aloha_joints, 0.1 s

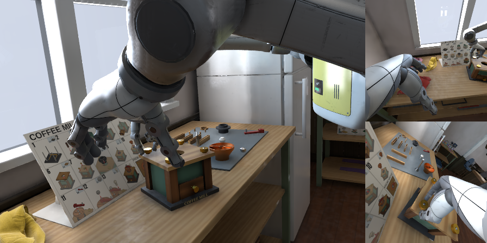R joints 95 31 -115 55 -61 100 -6, 638 -173 156, 0 1 -100, -78 -62 -1, 19, tips 15 26 134, 16 75 135, 7 47 79, -11 43 71. L joints 22 80 0 105 110 -67 12, 582 420 342, -9 -50 -86, -94 33 -10, 104, tips 9 10 133, 25 -112 135, 6 -113 135, -11 -113 131. Torso joints 751. Base. Camera 514 845 473, 0 -97 -23, -100 2 -8
[0.390, 1.393, 0.005, 1.834, 1.926, -1.171, 0.217, 1.00, 0.009, 0.010, 0.133, 0.025, -0.112, 0.135, 0.006, -0.113, 0.135, -0.011, -0.113, 0.131, 1.652, 0.544, -2.005, 0.954, -1.056, 1.746, -0.112, 0.18, 0.015, 0.026, 0.134, 0.016, 0.075, 0.135, 0.007, 0.047, 0.079, -0.011, 0.043, 0.071, 0.751, 0.000, 0.000, 0.000]

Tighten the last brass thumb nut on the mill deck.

[0.391, 1.394, 0.005, 1.836, 1.926, -1.170, 0.219, 1.00, 0.009, 0.010, 0.133, 0.025, -0.112, 0.135, 0.007, -0.113, 0.135, -0.011, -0.113, 0.131, 1.744, 0.551, -2.056, 1.156, -1.266, 1.627, -0.406, 0.18, 0.014, 0.026, 0.134, 0.016, 0.074, 0.135, 0.007, 0.047, 0.080, -0.011, 0.043, 0.070, 0.751, 0.000, 0.000, 0.000]
